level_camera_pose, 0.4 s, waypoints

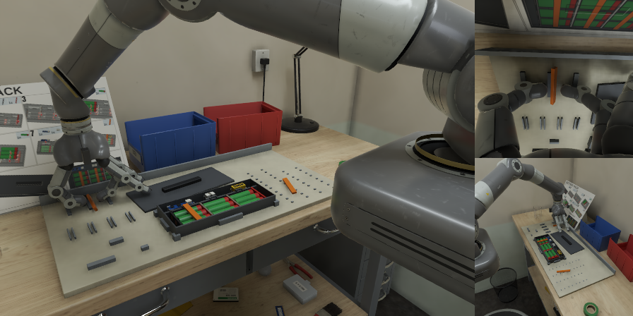R -338 415 718, 1 100 1, 85 -2 53, 21, tips 0 -23 158, 30 125 157, 0 21 160, -30 122 160. Base. Camera 436, 0 39 92, 100 -1 0
R416604429501600501585498553021t500500500i500500500m500500500r500500500 B500500500

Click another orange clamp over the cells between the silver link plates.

R416604430501600501585498553009t500506500i500499500m500492500r500504496
